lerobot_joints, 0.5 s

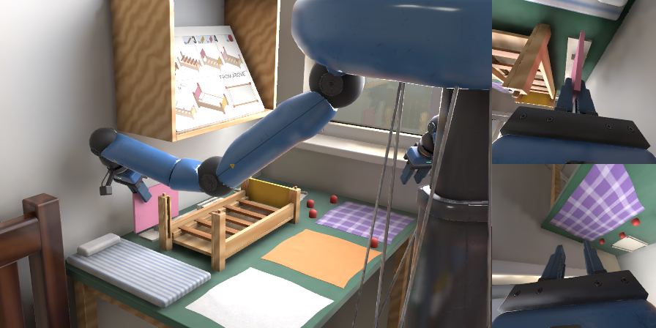R joints -14 -1 137 -2 -103 3, 470 -128 914, 54 10 -84, -17 98 0, 36. L joints 67 42 64 36 -112 -94, 408 673 880, 44 -36 -82, 63 77 0, 12. Torso joints 596. Base. Camera -969 462 1399, 95 -6 -29, -5 -100 2
{"right_j1.pos": -13.7, "right_j2.pos": -0.8, "right_j3.pos": 137.2, "right_j4.pos": -2.0, "right_j5.pos": -103.2, "right_j6.pos": 2.6, "right_grip.pos": 39, "left_j1.pos": 66.9, "left_j2.pos": 41.5, "left_j3.pos": 64.2, "left_j4.pos": 36.2, "left_j5.pos": -112.1, "left_j6.pos": -94.0, "left_grip.pos": 12, "t1.pos": 596.2, "forward.pos": 0.0, "left.pos": 0.0, "turn_left.pos": 0.0}

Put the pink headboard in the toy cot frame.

{"right_j1.pos": -13.7, "right_j2.pos": -0.8, "right_j3.pos": 137.2, "right_j4.pos": -2.0, "right_j5.pos": -103.2, "right_j6.pos": 2.6, "right_grip.pos": 39, "left_j1.pos": 70.3, "left_j2.pos": 43.2, "left_j3.pos": 61.3, "left_j4.pos": 35.7, "left_j5.pos": -113.0, "left_j6.pos": -97.7, "left_grip.pos": 0, "t1.pos": 596.2, "forward.pos": 0.0, "left.pos": 0.0, "turn_left.pos": 0.0}
